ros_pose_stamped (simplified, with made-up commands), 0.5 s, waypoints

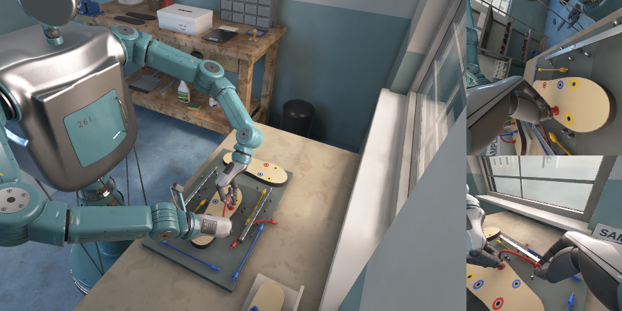R 601 -48 114, -15 57 -81, 97 25 0, 1, tips 16 36 125, 16 58 127, 7 45 63. L 571 75 68, 36 -20 -91, 51 86 1, 0, tips 14 -41 125, 16 -57 127, 7 -44 69. Base. Camera 841 -498 817, -32 68 -65, 89 45 3
right_pose: {position: {x: 0.6014, y: -0.0485, z: 0.1143}, orientation: {x: -0.580, y: -0.753, z: -0.190, w: 0.244}}
right_gripper: {position: 0.0006}
right_thumb: {thumb_x: 0.0158, thumb_y: 0.0358, thumb_z: 0.1246}
right_index: {index_x: 0.0165, index_y: 0.0582, index_z: 0.1265}
right_middle: {middle_x: 0.0068, middle_y: 0.0446, middle_z: 0.0629}
left_pose: {position: {x: 0.5708, y: 0.0749, z: 0.0675}, orientation: {x: 0.259, y: 0.943, z: -0.048, w: 0.201}}
left_gripper: {position: 0.0000}
left_thumb: {thumb_x: 0.0143, thumb_y: -0.0407, thumb_z: 0.1251}
left_index: {index_x: 0.0157, index_y: -0.0569, index_z: 0.1268}
left_middle: {middle_x: 0.0065, middle_y: -0.0442, middle_z: 0.0687}
base: {forward: 0.0000, left: 0.0000, turn_left: 0.000}

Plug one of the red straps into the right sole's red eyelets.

right_pose: {position: {x: 0.6025, y: -0.0482, z: 0.1137}, orientation: {x: -0.581, y: -0.753, z: -0.190, w: 0.244}}
right_gripper: {position: 0.0000}
right_thumb: {thumb_x: 0.0177, thumb_y: 0.0448, thumb_z: 0.1216}
right_index: {index_x: 0.0171, index_y: 0.0490, index_z: 0.1238}
right_middle: {middle_x: 0.0068, middle_y: 0.0446, middle_z: 0.0637}
left_pose: {position: {x: 0.5717, y: 0.0755, z: 0.0660}, orientation: {x: 0.260, y: 0.944, z: -0.043, w: 0.197}}
left_thumb: {thumb_x: 0.0155, thumb_y: -0.0503, thumb_z: 0.1223}
left_index: {index_x: 0.0178, index_y: -0.0440, index_z: 0.1227}
left_middle: {middle_x: 0.0065, middle_y: -0.0442, middle_z: 0.0688}
base: {forward: 0.0000, left: -0.0001, turn_left: 0.000}
